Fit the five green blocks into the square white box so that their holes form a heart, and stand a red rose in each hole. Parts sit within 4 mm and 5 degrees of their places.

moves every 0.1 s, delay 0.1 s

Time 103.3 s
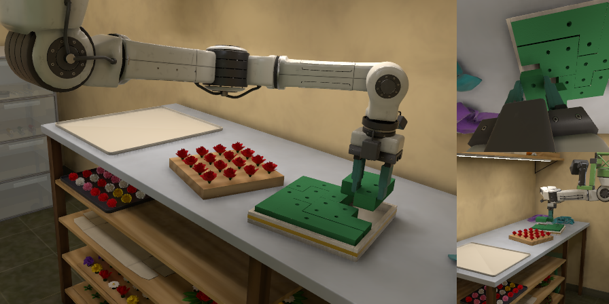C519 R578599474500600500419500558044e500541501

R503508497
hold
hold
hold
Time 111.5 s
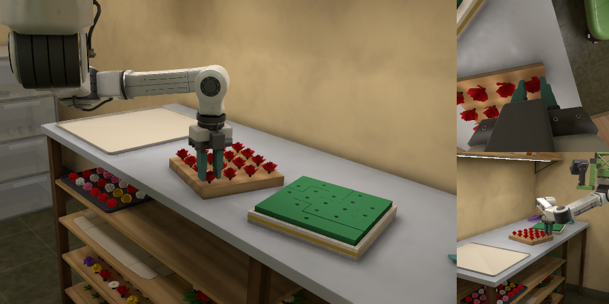C519 R492610516500600500411500455029e411559531

hold
R500499500
R500494500500500500496
R500487500500500500509
R500481500e503486505
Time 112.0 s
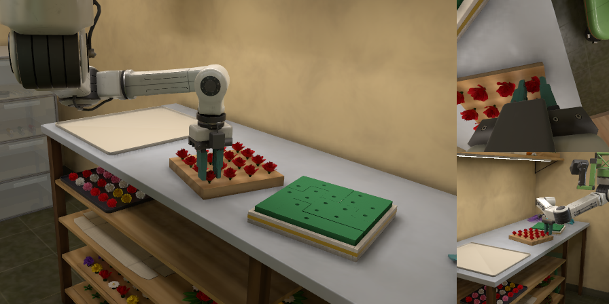C519 R492608516500600500411500455028e412557531

R502475499e504473509
R510469494500498501500e516467511
R521467488500496500500e529473509
R535477481500494500500e542486506
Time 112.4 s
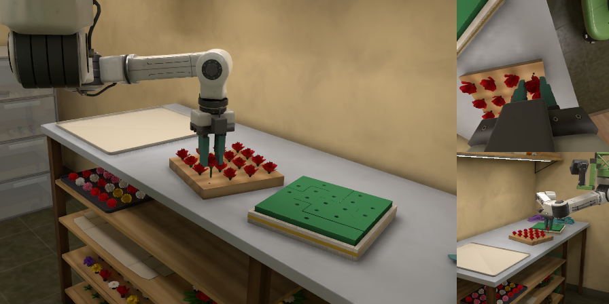C519 R496596514500600500412500453029e418546535

R544489476500493500500e554494501
R549496474500492500500e557498497
R549499473500492500500e556499493
R549500473500492499500e555499489
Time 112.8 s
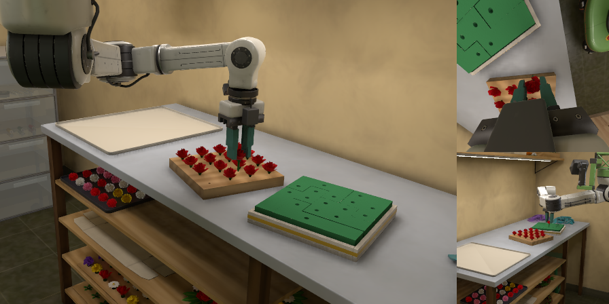C519 R515592505499600500417499444029e443544535

R550500473500492499500
R549500473500492499500
R549500473500492500500
R549499473500492500500e549495476
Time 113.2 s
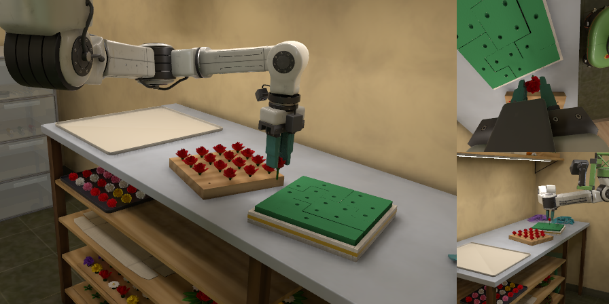C519 R537592494499600500425499434029e466544528

R549500474500492499500e548493473
R549500474501492499500e544493471
R549500474500492499500
R549500474500492499500
